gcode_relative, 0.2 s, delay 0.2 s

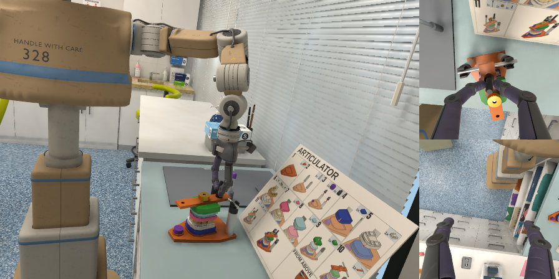R 285 -197 424, 0 0 -100, 0 100 0, 126, tips 0 -74 146, 0 74 147. L 423 429 132, 1 0 -100, 100 4 1, 11, tips 0 15 146, 0 -13 144. Base. Camera 1106 102 509, -88 36 -30, 33 93 15

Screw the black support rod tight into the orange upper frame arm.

T1 G91 G1 X-0.1 Y0.3 Z0.1
T2 G91 G1 X-0.2 Y1.7 Z-2.7 A-0.2 B0.0 C5.9 S28.9
T2 M100 (thumb) 0.0 -0.9 0.0
T2 M100 (index) 0.0 1.4 0.4
